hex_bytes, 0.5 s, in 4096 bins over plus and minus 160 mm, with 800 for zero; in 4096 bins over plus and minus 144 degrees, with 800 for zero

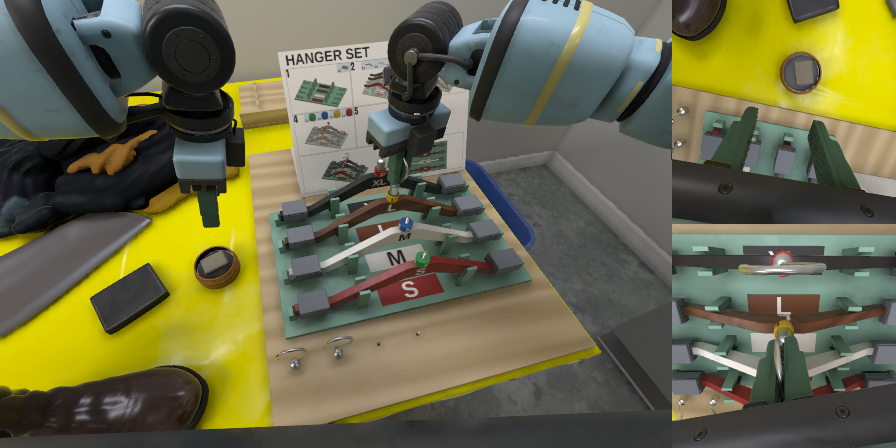R 105 354 382, 0 100 0, 89 0 45, 4. L -172 309 277, -22 98 -5, -23 0 97, 48. Base. Head -2 52. Camera 534, 0 79 61, 100 0 0

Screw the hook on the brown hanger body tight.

8047FC802803804B65FFB8008008008008008008F3800800800800800
